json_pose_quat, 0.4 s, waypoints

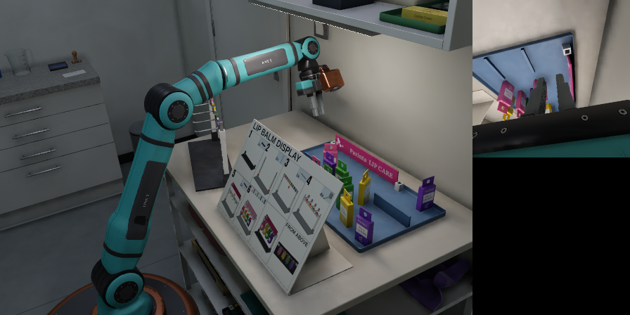R 879 -70 150, -5 -37 -93, 99 -14 0, 17. Base. Camera -151 -1142 809, 46 74 -49, 82 -56 -8
{"arm": {"position": [0.879, -0.070, 0.150], "rotation": [0.128, 0.742, 0.642, -0.145], "gripper": 0.017}, "base": [0.000, 0.000, 0.000]}

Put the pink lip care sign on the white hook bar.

{"arm": {"position": [0.918, -0.112, 0.105], "rotation": [0.126, 0.744, 0.639, -0.146]}}
